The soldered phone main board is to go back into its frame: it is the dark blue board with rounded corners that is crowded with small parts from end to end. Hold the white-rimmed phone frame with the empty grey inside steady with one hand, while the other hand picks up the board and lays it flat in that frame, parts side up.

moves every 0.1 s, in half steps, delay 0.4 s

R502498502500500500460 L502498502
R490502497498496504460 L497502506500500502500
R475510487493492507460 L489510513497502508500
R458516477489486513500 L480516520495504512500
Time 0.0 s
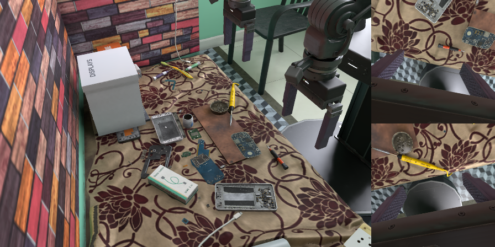C541 R533628478500600500462500593110e585521533 L560627384500600500462500593110e635526406

R443522472484480518500 L471522527494504515500
R435524469480478520460 L464526532494504519500
R433524467480476522460 L462528538493506523500
R431522465480476522460 L462528538493506523500
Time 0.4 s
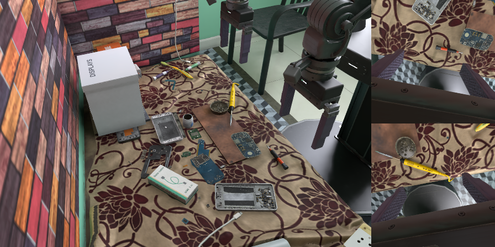C541 R529629476497600497458502591105e584521533 L558628386496600499463500593110e635526407

R433522465480478522460 L462530538493506523500
R433524467480478522460 L460530536491504523500
R433522465480476522460 L460528538491504523500
R433522465480476522460 L460528538493506523500
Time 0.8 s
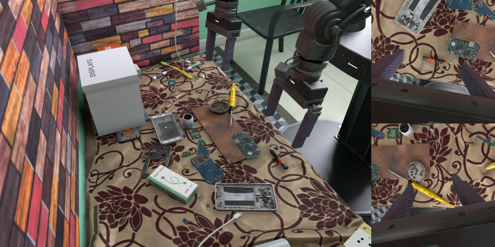C541 R515635469484597481443506582069e579525532 L550635393482598495467499594110e634525408

R435522465480478522463 L462530536493506523500
R435522465480478522500 L464536536492506521500
R435522465480476522500 L464540538494506521500
R437530465480476522500 L470540533494504517500
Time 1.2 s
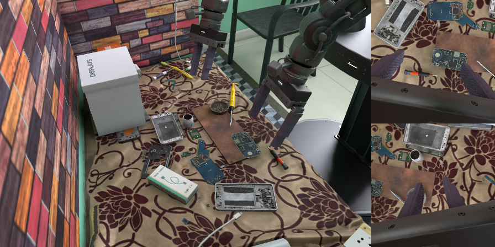C541 R500640461474590464428507569033e571532534 L540641401465593490471499596110e631525412

R441540468480478520500 L480538520495502513500
R456542477484486516500 L487530509497502510500
R477538489491494509500 L496522502
R493524493 L500512498
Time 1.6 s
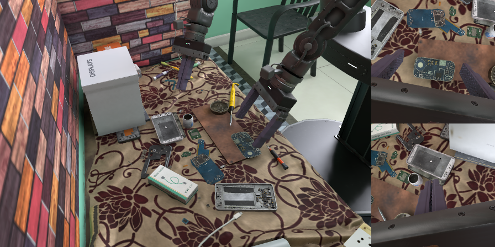C541 R485646453469579447416504554000e561546539 L532650409450586488475499597110e620526425

R500510498500498502500 L502504500
L502500500
hold
hold
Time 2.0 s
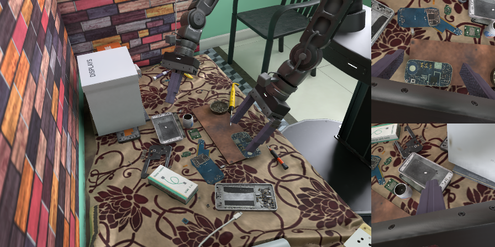C541 R477655449468571437411501546000e553565544 L530657411446583487476500597110e611530441

hold
L502498500
R504496498 L504498500
hold
R502496500
hold
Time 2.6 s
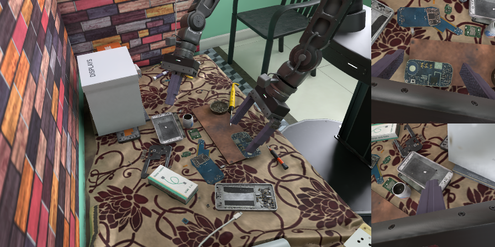C541 R477656449468571437411500546000e552567544 L529657411446583487476500597110e610531442

hold
R500506500 L502506500
R500516500 L502514500
R498524500 L500520498
R498524500498502502500 L500522498
R500520500 L500518498
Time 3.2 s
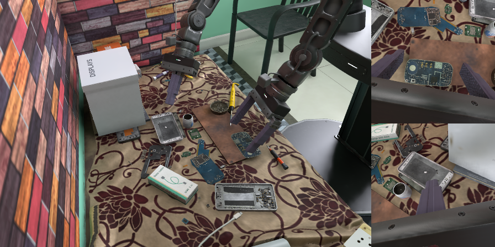C541 R477655449468571437411500546000e552566544 L530657411446583487476500597110e610531442

R502514500 L502514498
R502508500 L502510500
R502506500 L502508500
R502504500 L502504500
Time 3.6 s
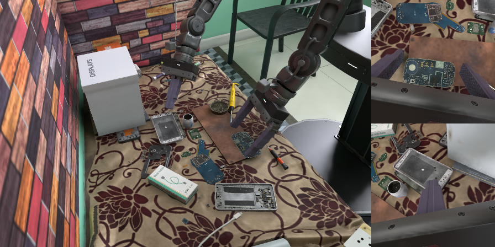C541 R476660449467570437411500546000e551570544 L529661411446583487476500597110e607534444

R502504500 L502502500
hold
L502500500
L502500500500498500484
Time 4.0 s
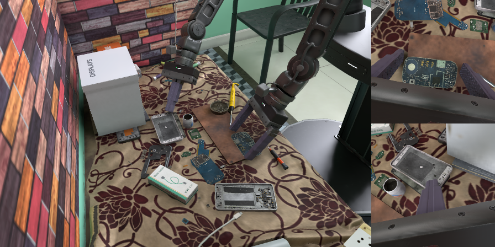C541 R476663449467570437411500546000e551572544 L529664411446583487476500597110e605536445

hold
hold
hold
hold
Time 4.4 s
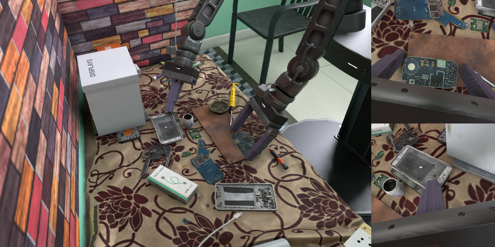C541 R476663449467570437411500546000e551572544 L529665411446583487476500597110e605537445

hold
hold
hold
L500478500
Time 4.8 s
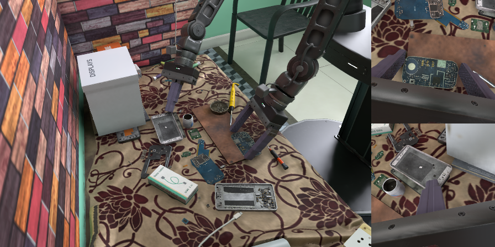C541 R476663449467570437411500546000e551572544 L529665411446583486476500597104e604537446

L496456502
L473444509500502500500
L448446517
L427464520
L413486525502500502500
L409496526
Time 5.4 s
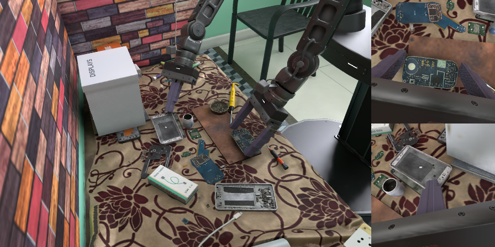C541 R476663449467570437411500546000e551572544 L529660411446583486476500597104e607533443

L408498528502502502500
L410498529502502502500e463562466
L410500529504502502500e460568476
L409498526e459574492
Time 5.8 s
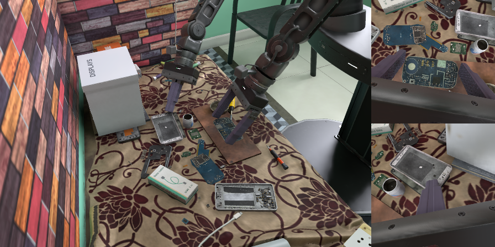C541 R476663449467570437411500546000e551572544 L513653415446583487476500597104e608534433

L408500528e457584505
L415504527
L423508526502502502500
L444514520
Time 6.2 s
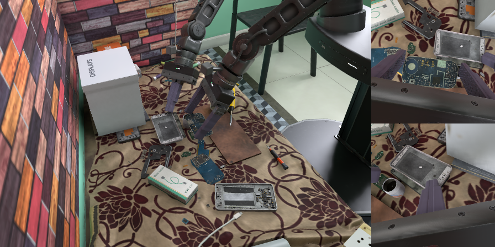C541 R476663449467570437411500546000e551572544 L493653421445583489477498597104e600547427

L466516513
L485510508
hold
hold
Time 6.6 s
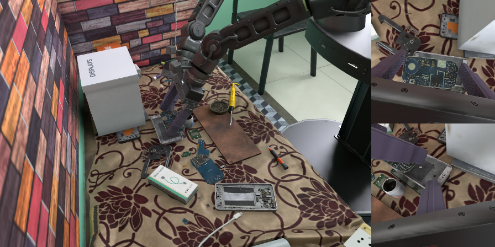C541 R476663449467570437411500546000e551572544 L474653427446583490477497597104e591567429

L502498500
hold
hold
L504504502
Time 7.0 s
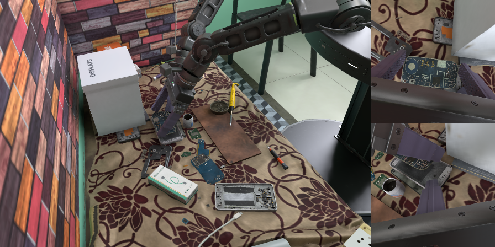C541 R476663449467570437411500546000e551572544 L469656429445583490478497597104e589576432

L503512506
L505518509
L505520511500498502500
L505522511
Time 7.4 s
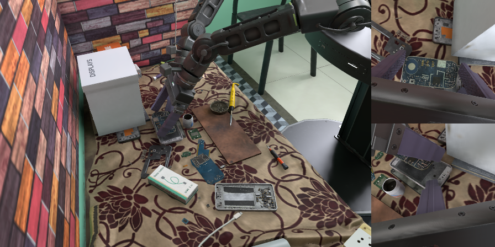C541 R476663449467570437411500546000e551572544 L469656429445583490478497598104e588576432

L503518508
L504514502
L502510500
L502508498
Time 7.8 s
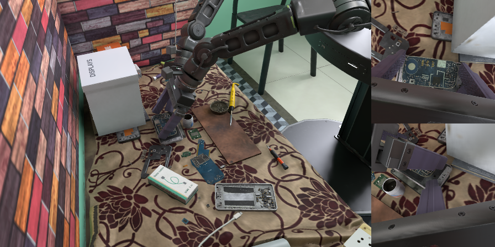C541 R476663449467570437411500546000e551572544 L469661431444582490477497597104e588578434

L502504500
L504502500
hold
hold
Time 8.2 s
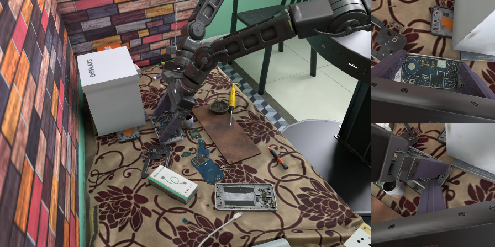C541 R476663449467570437411500546000e551572544 L469664432444582490477497597104e588580435

L504502500502500500510
L504502500502500500504
L504500500
L504496500
L504484498
L502466498500500500500
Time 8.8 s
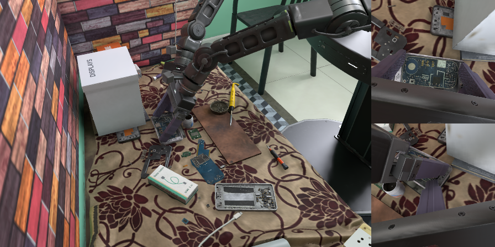C541 R476663449467570437411500546000e551572544 L469664431444582489477497597104e588580435

R504494500 L511446493
R504478500 L526430481
R507456509500500500540 L538422468
R516436524500500500540 L544426462
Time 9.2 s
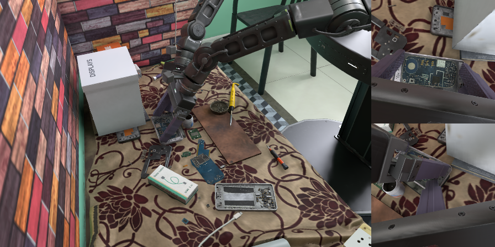C541 R476663449467570436411500546000e551572544 L470663431444582490477497597108e588579434

R522432537500500500540 L542442466
R525436545500500500540 L531458475
R524446543500498500540 L518476486
R519462532500498498540 L509490495
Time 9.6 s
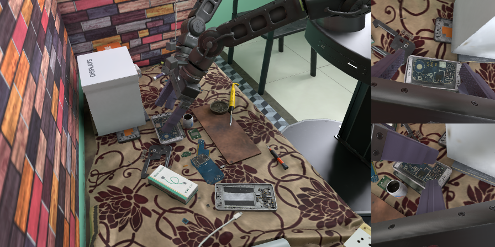C541 R477659450467570437411500546000e552568545 L474649428444582489477497597108e592563430

R510478517500500498540
R505490507500500500540
R504498498500500500540
R502498498500500500540
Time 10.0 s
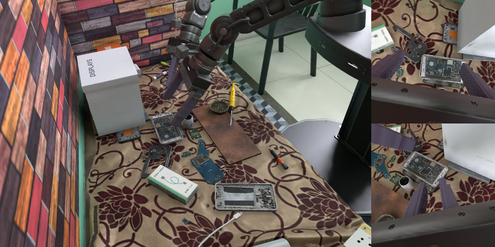C541 R482645459467570437411500546029e557556554 L480640422444582490477497597108e597552425

R502498500500500500540
R502498500500500500536
hold
hold
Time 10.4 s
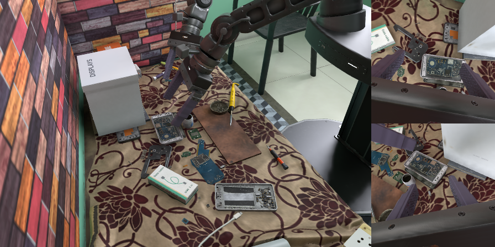C541 R483642461467570437411500546065e559554556 L481640422444582490477497597108e598552425

hold
hold
hold
hold
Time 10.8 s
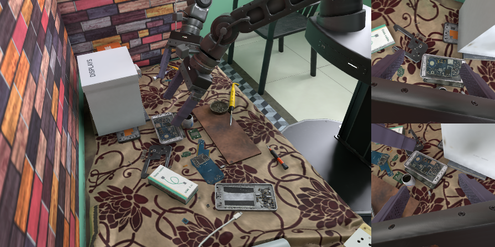C541 R483642461467570437411501546101e559554556 L481640422444582490477497597108e598552425

hold
hold
hold
hold
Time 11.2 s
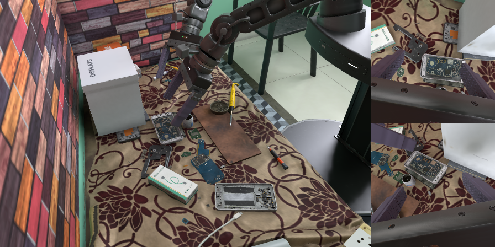C541 R483642461467570437411501546110e559554556 L481640422444582490477497597108e598552425

hold
hold
hold
hold
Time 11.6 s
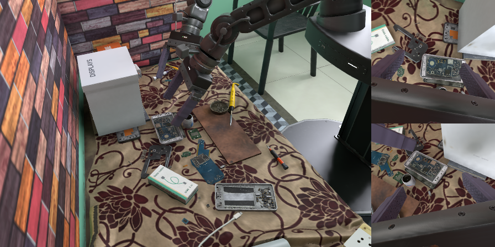C541 R483642461467570437411501546110e559554556 L481640422444582490477497597108e598552425

done
